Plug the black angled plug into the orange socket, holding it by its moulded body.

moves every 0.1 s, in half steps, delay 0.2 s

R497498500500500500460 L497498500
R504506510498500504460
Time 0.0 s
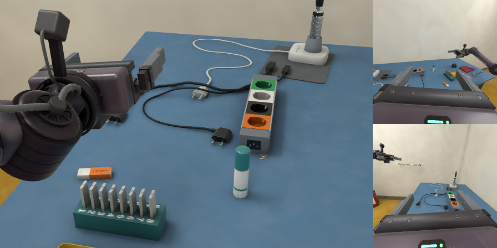C531 R477561396522507597597487479110e388581323 L419543508574507433434496425110e289547557

R517516525497502508460
R532530544494502514500 L496500501
R543540558491504519460
R546544564489504521460
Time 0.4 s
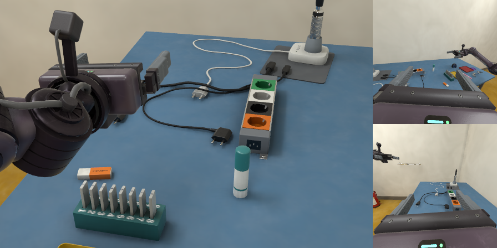C531 R480563400522510597597491478100e390580323 L419543508574507433434496425110e289547557

R544544563488504519467
R540542558487504518500
R532536549485504514500e546456512
R527530538484506509500e542476519
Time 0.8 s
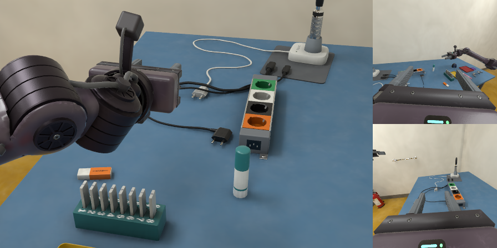C531 R490574414522522595597504477046e400571323 L419543508574507433434495425110e289547557

R526528534486504508500e544498530
R525532536484504509500e552512542
R528538545478504509500
R532540549473504509500
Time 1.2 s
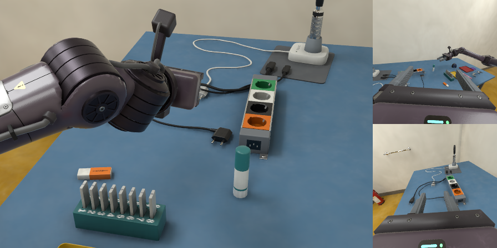C531 R497581422522534591596509474046e410565327 L419543508574507433434496425110e289546557

R533540551470504509500
R532540552466506507500
R529540549464506506500
R528538545465506503500
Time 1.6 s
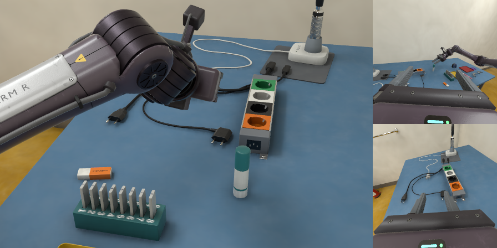C531 R505591433521554582594510469046e423568341 L419543508574507434434495425110e289546557

R528544542465506503500
R527554541465506503500
R521568535473506500500
R514576527483504499500
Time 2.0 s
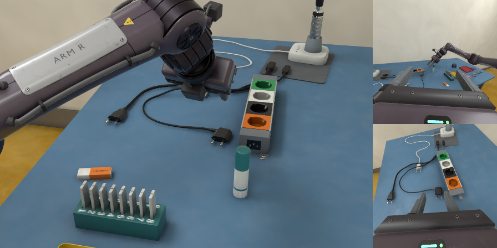C531 R512601443522574563593504463046e435565358 L419543508574507433434495425110e288546557

R508568514
R503548506
R500526500
R497506500
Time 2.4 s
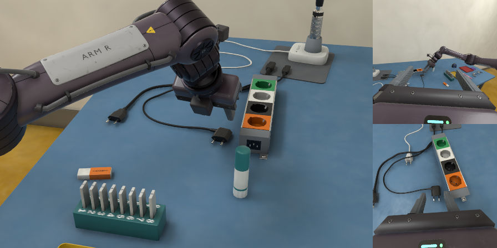C531 R515616449523581554592500461046e438566369 L419543509574507433434495425110e288546557

hold
hold
hold
hold
hold
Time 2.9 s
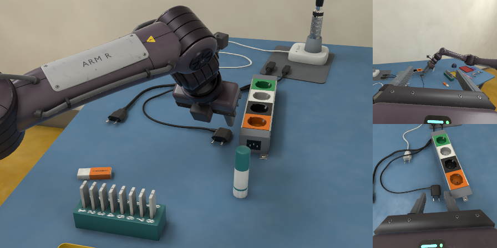C531 R515618449523581554592500461046e438567370 L419543509574507433434495425110e288546557

R496496498
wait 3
R501516504
R505534509499500501500
R507546513
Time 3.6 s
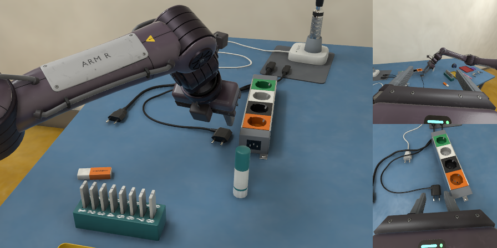C531 R515618449523581554592500461046e438567369 L419543509574507433434495425110e288546557

R508546514
R505538512
R502526509
R501512504
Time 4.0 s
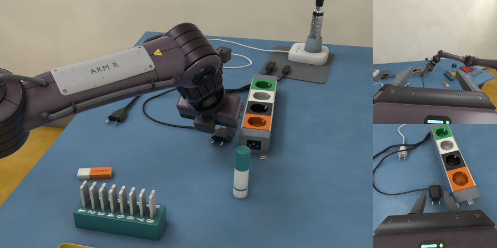C531 R517627452523581554592500461046e438569374 L419543509574507433434495425110e288546557

hold
hold
R499498499500500500460
R499498499500500500460
R496498498500500500460
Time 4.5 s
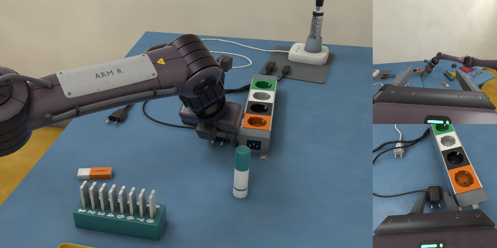C531 R517631453523581554592500461046e438570377 L419543509574507433434495425110e288546556

hold
R497498497
R499498499501500499463
hold
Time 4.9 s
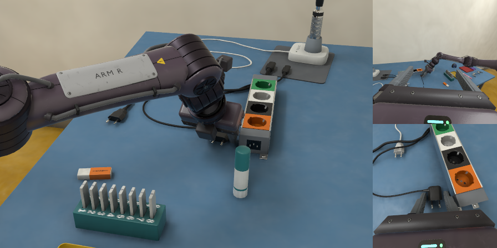C531 R517631453523581554592500461037e438570377 L419543509574507433434495425110e288546556

R499498499500500500500
hold
hold
hold
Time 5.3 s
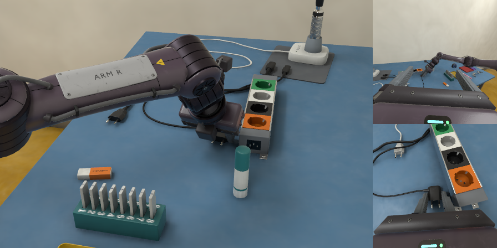C531 R517631453523581554592500461034e438570377 L419543509574507433434495425110e288546557

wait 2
R486494491500508500500
R472490482500516500500
R459492473500522500500
R450494467500526500500
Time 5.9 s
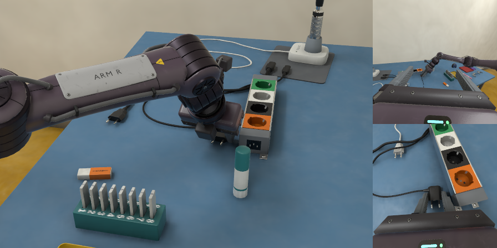C531 R517631453524581553591500459034e438571375 L419543509574507433434495425110e288546556

R445496464500530500500
R443498462501532499500
R443500462500532500500
R443500462501532501500e469510455
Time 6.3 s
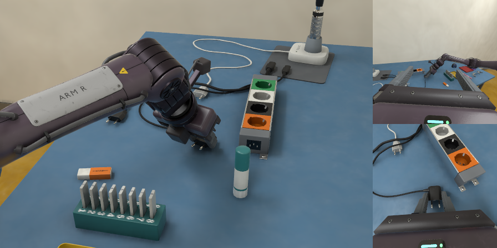C531 R507629446534581547581500441034e431575359 L419543508574507433434495425110e288546556

R448498464501530501500
R452502468500526500500
R464504476500520500500
R474506483500514500516
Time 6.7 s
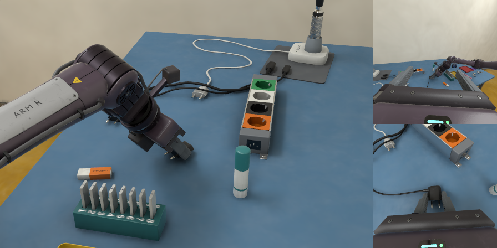C531 R494629438545581538564500423034e424577347 L419543509574507433434495425110e289546557

R486504491500508500500
hold
hold
hold
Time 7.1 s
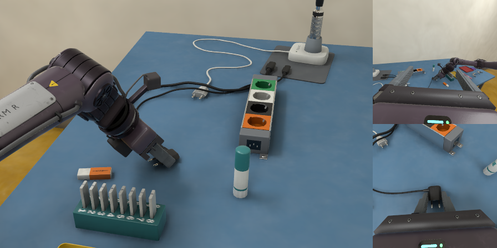C531 R489630434549581533555500416034e421576343 L419543509574507433434495425110e289546557

hold
R499496499499500501500
R499492499495500507500
R500486500492500512500
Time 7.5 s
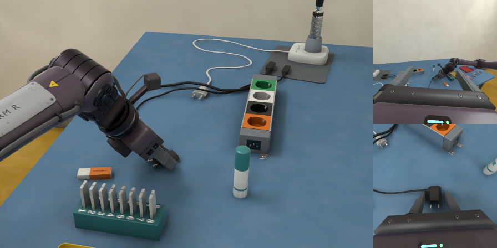C531 R489631434549581532555500416050e421576343 L419543509574507433434495425110e289546557

R501478501488500517500
R501472501485500522500e546484561
R503474503483500526500e551468567
R504478507482498528500e554436564
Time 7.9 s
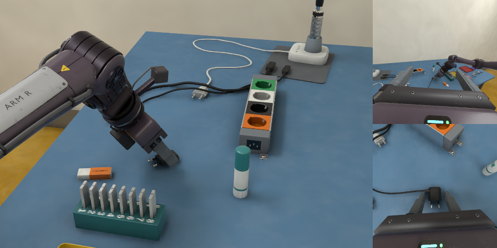C531 R489628434542586528555500417050e426576349 L419543508574507433434495425110e289546557

R507484510482498528500e553404563
R511484506482500525500e544394565
R514484506482502525500e535400582
R514486506481500526500e524408603 Le506508503
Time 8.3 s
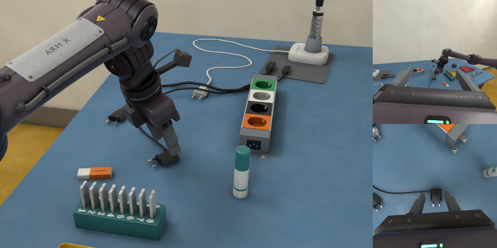C531 R490624436523596516556501417050e437563362 L419543509574507433434495425110e289546557

R515486508481500526500e512420617
R514488506482500525500e499438629
R510490502486500521500e489462624
R507488502491500514500e485482598
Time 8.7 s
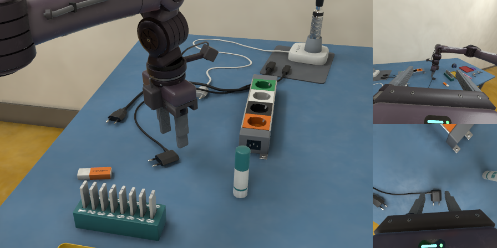C531 R494621438503600502555500417050e442543383 L419543509574507433434495425110e289547557

R504490502e488496563
hold
hold
hold
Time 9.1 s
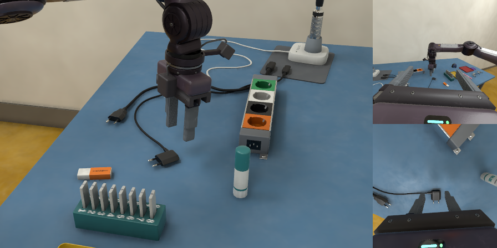C531 R496619439492600495555500417050e440536402 L419543509574507433434495425110e288546556

hold
R497500497
R496506496500502500500
R495524494499504499500
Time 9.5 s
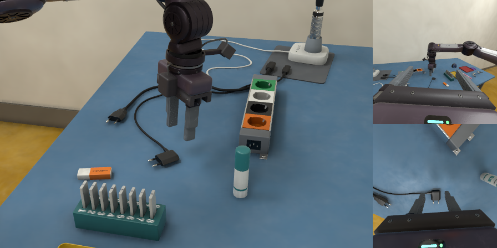C531 R496619439492600495555500417050e440536403 L419543509574507433434495425110e288546556

R493540493499506499500e501516501
R493548493500508500500e503520500
R493546490
R492534491
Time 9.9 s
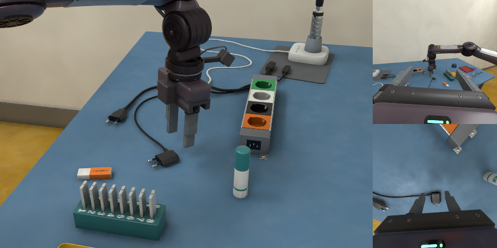C531 R496624439493600495553499415050e440538402 L419543509574507433434495425110e288546557

R492520494501502499500
R494508497
R496500496500500500500
hold
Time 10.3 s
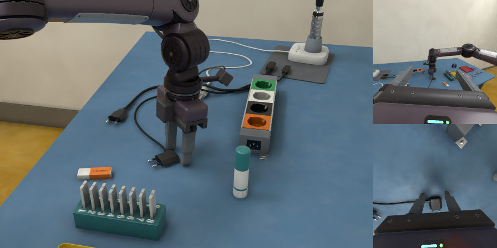C531 R495632438493600495551500414050e441541399 L419543509574507433434495425110e288546557

R499498499500500500460
R499498499500500500460
R497500497500500500460
R496500496500500500460
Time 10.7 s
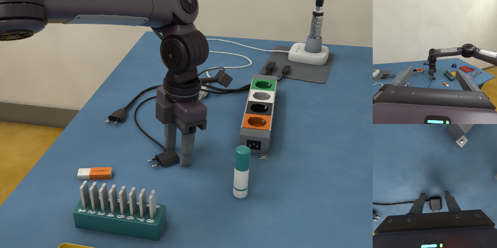C531 R495632438492600495550500414050e441542400 L419543509574507433434495425110e288546557

R496498496500500500490
R497498497500500500490
R497498497500500500490
R496500498500500500490
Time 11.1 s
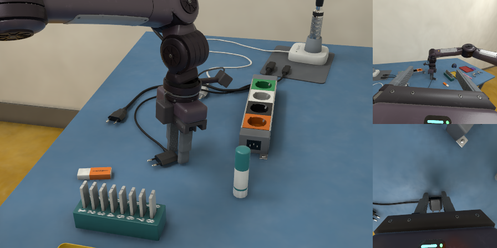C531 R495632437492600495551500414033e441542400 L419543509574507433434495425110e288546557

hold
R497498497
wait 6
R496500496
hold
hold
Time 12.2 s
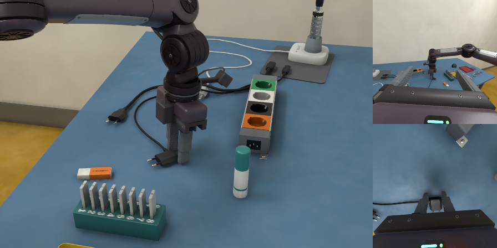C531 R495632437492600495551499414033e441542400 L419543509574507433434495425110e288546556

hold
R500478497502502496500
R506456500503502492500
R515446505508504482500
R524448511510506472500
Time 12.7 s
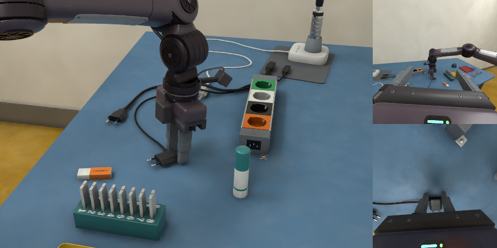C531 R495630437494600495550499413033e441540398 L419543509574507433434495425110e288546556

R529452514511506468500
R531458515514506468500
R532462514515504467500
R532464514514502465500
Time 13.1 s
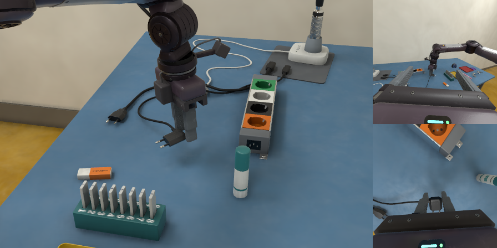C531 R500619440512599501546496412033e441534387 L419543509574507433434495425110e288546557

R531468513514502465500
R531470513514502465500
R532472511514502465500
R532474511515500467500e495500474
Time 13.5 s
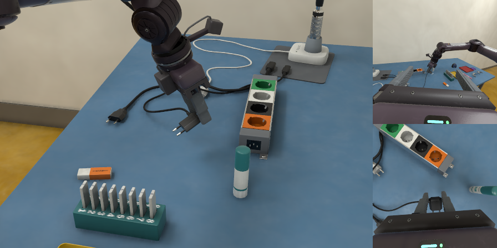C531 R507612443537592511543494410033e440532376 L419543509574507433434495425110e288546557

R531476513515498467500
R531476513515496467500
R532480511515496467500
R531482510517496468500
